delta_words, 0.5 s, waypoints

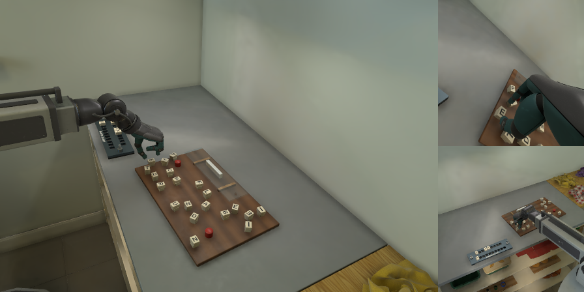R -193 592 851, 0 100 0, 86 0 51, 14, tips 15 25 122, 15 71 123, 7 36 87, -8 31 79, -18 32 70. Base. Camera 654, 3 54 84, 100 -6 0

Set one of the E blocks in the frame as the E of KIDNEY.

R left 1 down 23 away 1 tipaway 0 close 1t500500500i500500500m500500500r500500500l500500500 B500500500
